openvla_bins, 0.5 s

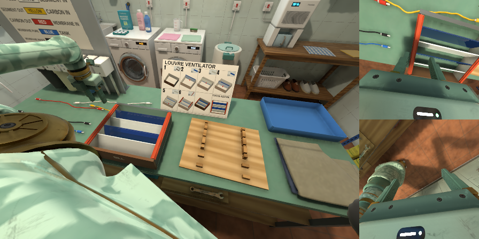R 528 448 170, 0 66 75, 80 45 -39, 110. L -372 -92 579, 0 65 76, 98 15 -14, 50. Base. Head 37 49. Camera 586, 0 -66 -75

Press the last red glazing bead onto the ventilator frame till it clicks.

done
